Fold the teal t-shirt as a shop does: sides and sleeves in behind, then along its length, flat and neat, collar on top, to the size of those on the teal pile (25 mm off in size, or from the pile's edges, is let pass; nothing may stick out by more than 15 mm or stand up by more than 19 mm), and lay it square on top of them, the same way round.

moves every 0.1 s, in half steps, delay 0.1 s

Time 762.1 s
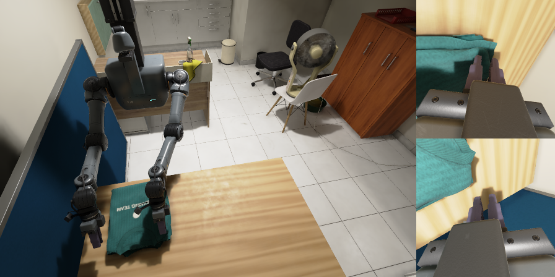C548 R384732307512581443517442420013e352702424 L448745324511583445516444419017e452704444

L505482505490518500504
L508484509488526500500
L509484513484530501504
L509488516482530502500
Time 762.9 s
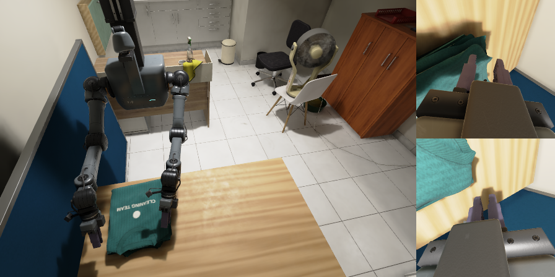C548 R384732307512581443517442420013e352702424 L451737329487570429489428431033e454722455

L508500519484530503500
L510504518487530507500
L508506521487532509503
L506506521487532507500e512488487
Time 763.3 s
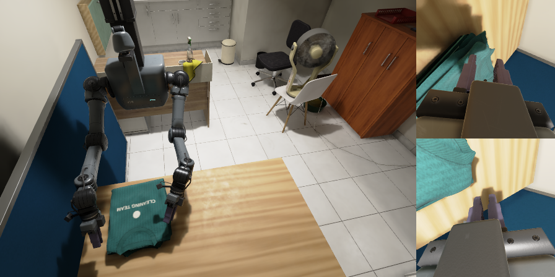C548 R384732307512581443517442420013e352702424 L453737334468561427476421444033e452725457

L506508519489532506500e533482483
L508510519489532506500e543478481
L504508518487530509500
L499510516489526508500
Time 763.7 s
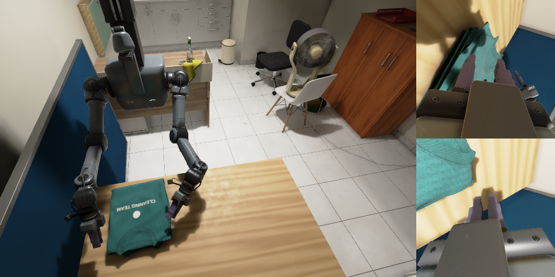C548 R384732307512581443517442420013e352702424 L455739338448552432469414459036e458721454

L497512513493524506500
L498512509495518505500
L499510506495514505500
L497510507497512505500
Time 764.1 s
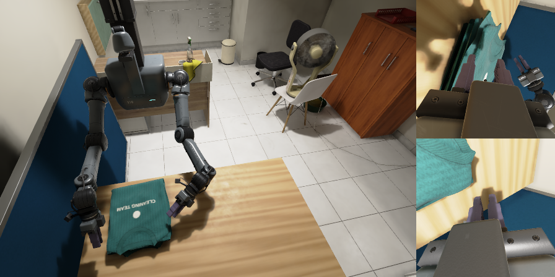C548 R384732307512581443517442420013e352702424 L455741341434544439467410470036e466717451

L497508505498508502500
L498506502498506502500
L496504501
L500502500
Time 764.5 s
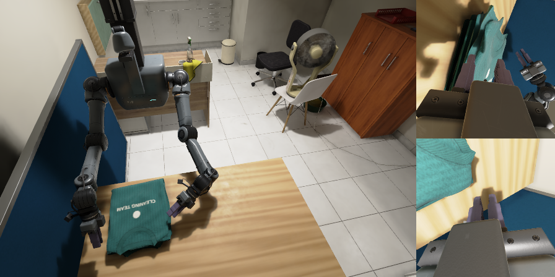C548 R384732307512581443517442420013e352702424 L454743342429541443468409475036e471714450

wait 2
L500500500
hold
L498502500
L498506500500500500497
L498508498
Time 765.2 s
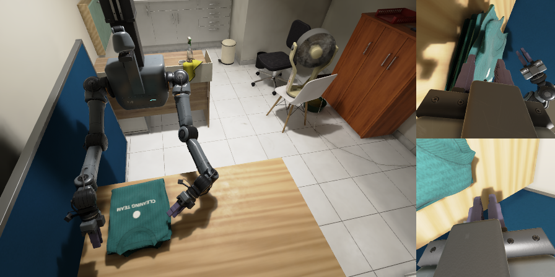C548 R384732307512581443517442420013e352702424 L454744342429541443468409475036e472714450

L498510498
L496512499
L493512497
L491508496
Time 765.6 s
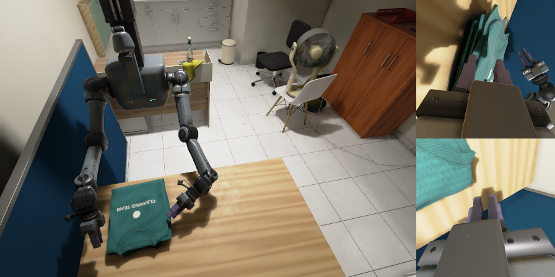C548 R384732307512581443517442420013e352702424 L453746342428541443468409475033e472714450

L489504494
L487502495
L488502492500500500497e489498496
L486502491
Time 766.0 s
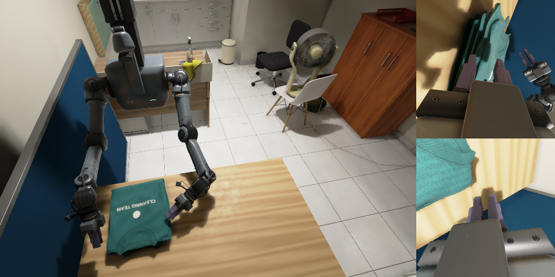C548 R384732307512581443517442420013e352702424 L451747341428541443468409475033e471714450

L484502491
L484502491
L486500493
L487500495
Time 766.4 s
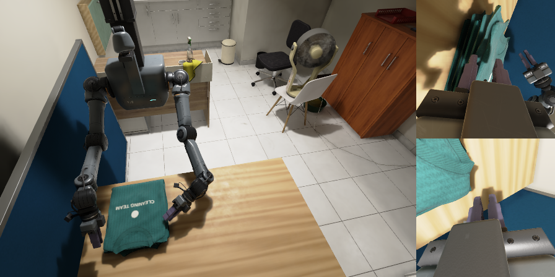C548 R384732307512581443517442420013e352702424 L448747339428541443468409475030e469713449

L489500494
L491500496
L495500497
L498500498
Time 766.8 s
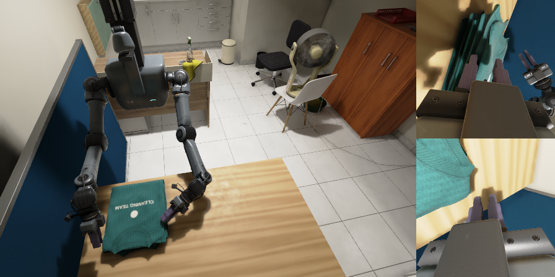C548 R384732307512581443517442420013e352702424 L446747338428541443468409475030e468713449

hold
hold
R496500501502500502500
R491502504
R484506509502500502500
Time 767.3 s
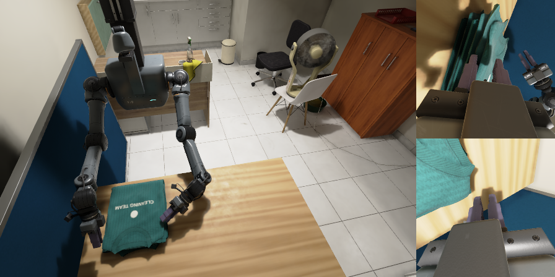C548 R384732307511582444517443420013e352702424 L446747338428541443468409475030e468713449

R478510515504500501497
R475512517506498501500 L500500500
R471518520506496501500
R471520520506498501500
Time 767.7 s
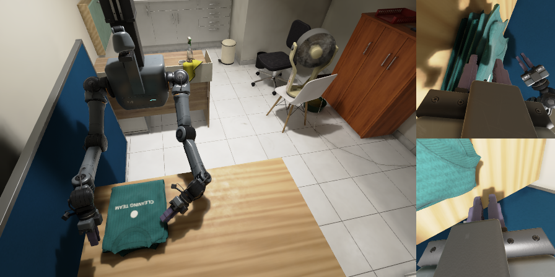C548 R379734310511584446518445418013e350706425 L446747337428541443468409475030e468712449

R472522522509498502500
R476520523507498503500
R481524526506498501500
R481528528506500501500
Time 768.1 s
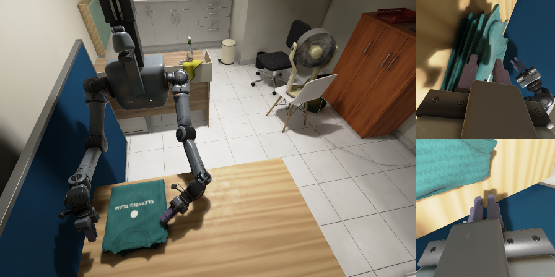C548 R373739315511586451520450416010e348711428 L446747337428541443468409475030e468712449

R483530528507500503503
R485530526507500503500
R490532522506500501500
R493534518
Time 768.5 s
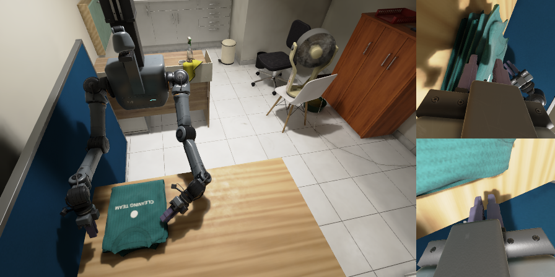C548 R370745321510589455521454414010e346717431 L446747337428541443468409475030e468712449

R498536513504500501503
R500538508504500501496
R499538506
R499534506500500500496
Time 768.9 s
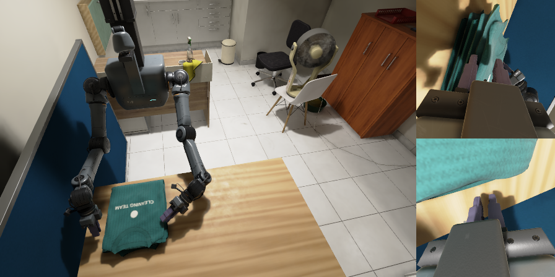C548 R369753324510590458521457412013e346720434 L446747337428541443468409475030e468712449

R501530504500500500500
R502520502
R502512500
R500506500
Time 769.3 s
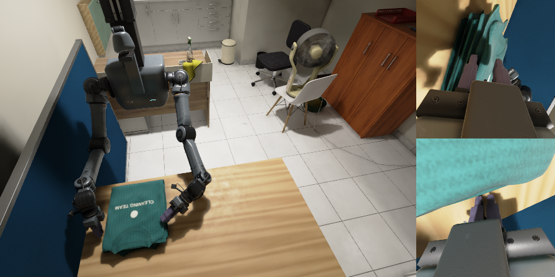C548 R369759325510590458521457412008e345722435 L446747337428541443468409475030e468712449

hold
R500500500500500500503
R500500500500500500503
R500500500500500500503
R500500500500500500503
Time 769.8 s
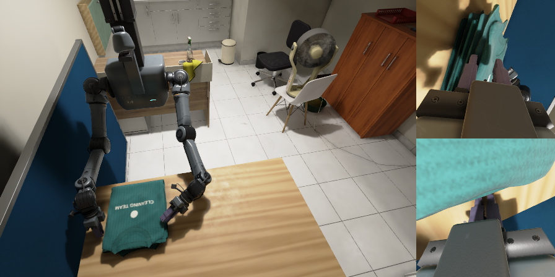C548 R369760325510590458521457412008e345722435 L446747337428541443468409475030e468712449

R500500500500500500503
R500500500500500500497
hold
hold
R500500500502500500500
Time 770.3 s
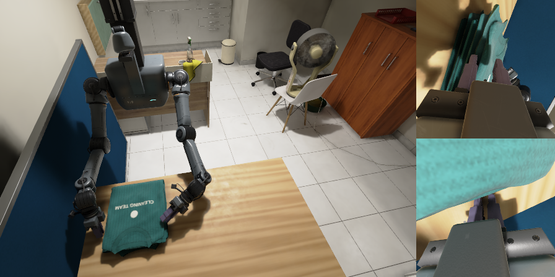C548 R369760325510590458521457412010e345722435 L446747337428541443468409475030e468712449

R502500500504500501500
R506498501504500501500
R509498502504500501500
R511500502507500503500
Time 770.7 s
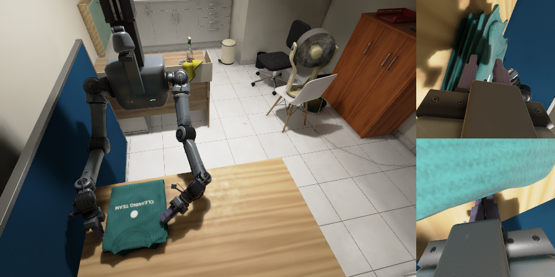C548 R370760325509591461521459411007e345721434 L446747337428541443468409475030e468712449

R511500502511500502500
R512500500511500502500
R512498500511500504500 L500498500
R511500502511500504500
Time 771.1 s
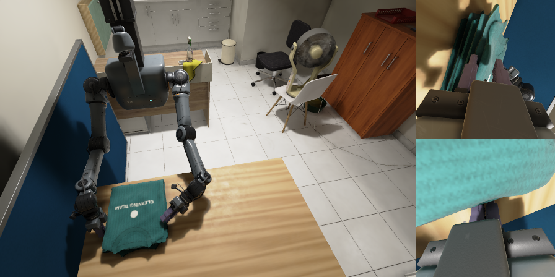C548 R372760325508594467522466409007e347717431 L446747337428541443468409475030e468712449

R511500502509500502500
R509500502 L502498502
R509500502502500500497 L503496504
R511502504 L503498504
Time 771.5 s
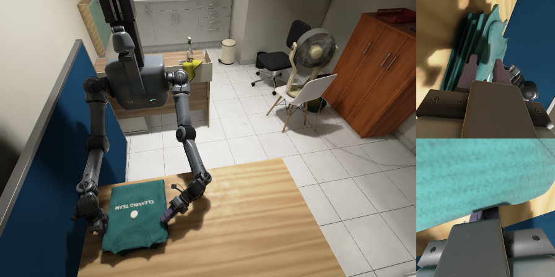C548 R374760326506596473522472407007e349712428 L446747338428541443468409475030e468713449

R511500502 L503498504
R509500502
R509500502 L502498502
R509500502500500500508
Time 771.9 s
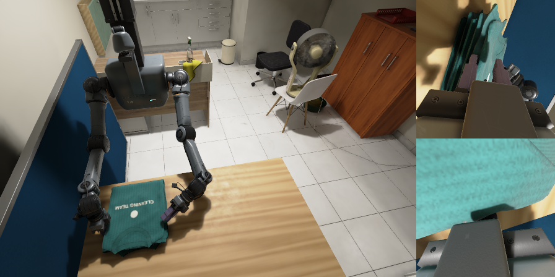C548 R376760326506596473522472407000e350711428 L446746338428541443468409475030e468713449

R511500502 L502500502
R511500502 L504500501
R509500502
R507500503
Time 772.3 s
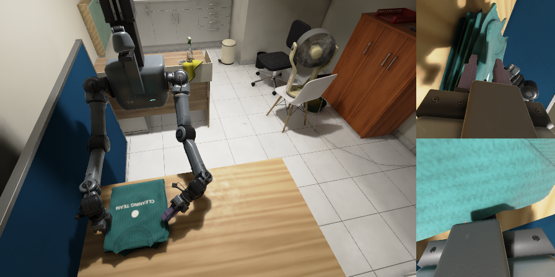C548 R378760327506596473522472407000e351711428 L447746338428541443468409475030e468713449

R505502503
hold
L502500502
hold
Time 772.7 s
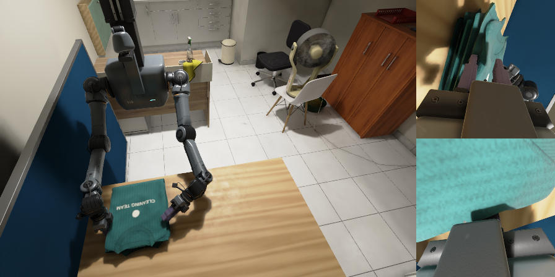C548 R379760327506596473522472407006e351712429 L447746338428541443468409475030e468713449

hold
R502500502 L500500500
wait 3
L500500500
L498500498
L496502499
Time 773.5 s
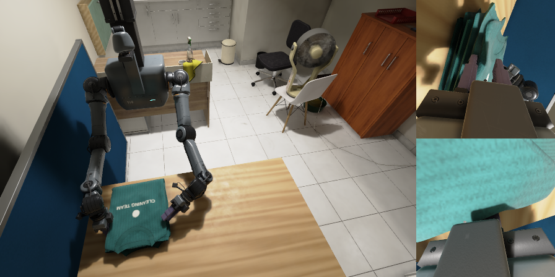C548 R379760327506596473522472407006e351712429 L447746338428541443468409475030e468713449

L493502497500500500497
L493502497
L493500497
R502500500 L495502497
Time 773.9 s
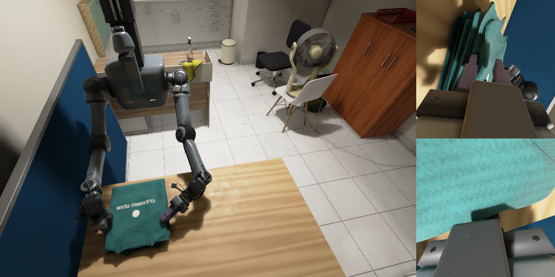C548 R379760327506596473522472407006e351712429 L446746338428541443468409475030e468713449

L495502497
L496502499
hold
hold
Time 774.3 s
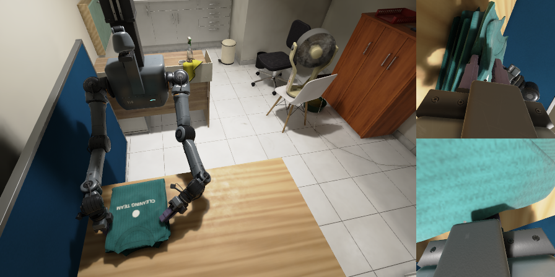C548 R379760327506596473522472407006e351712429 L444746337428541443468409475027e468713449

L500500500
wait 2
L500502500500500500497
L500502502500500500495
L502502502
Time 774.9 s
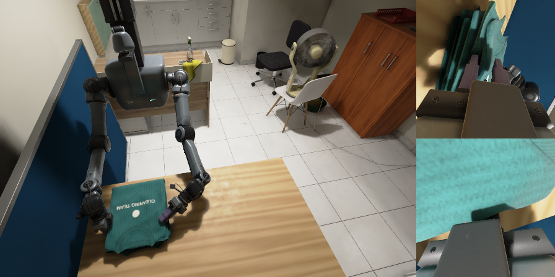C548 R379760327506596473522472407006e351712429 L444747337428541443468409475027e467713449

L502506502
L502506502
L502506502500500500495
L502506502
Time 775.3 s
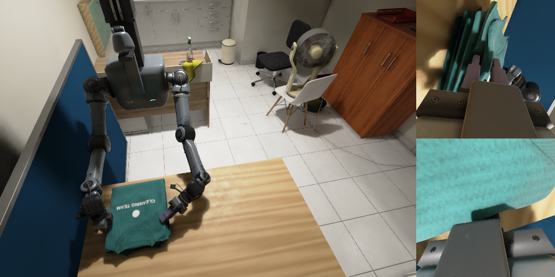C548 R379760327506596473522472407006e351712429 L444748338428541443468409475017e468713449

L502504502500500500495
L502504502
L500502502500500500497
hold
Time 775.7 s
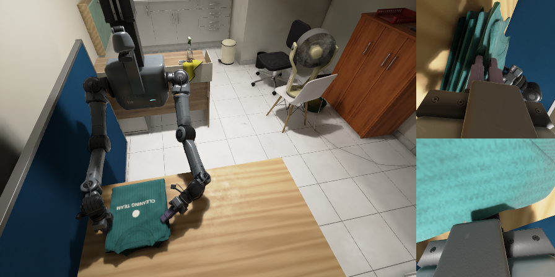C548 R379760327506596473522472407006e351712429 L445749338428541443468409475008e468713449

L500500500500500500497
hold
hold
hold
L502500502500500500497
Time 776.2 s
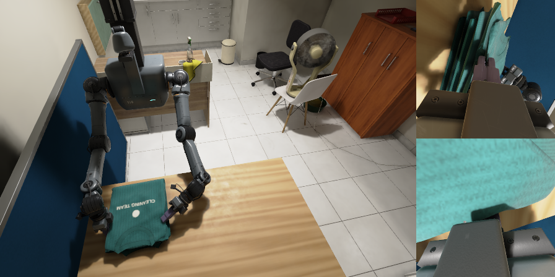C548 R379760327506596473522472407006e351712429 L445749338428541443468409475005e468713449

hold
hold
L500500500500500500505
hold
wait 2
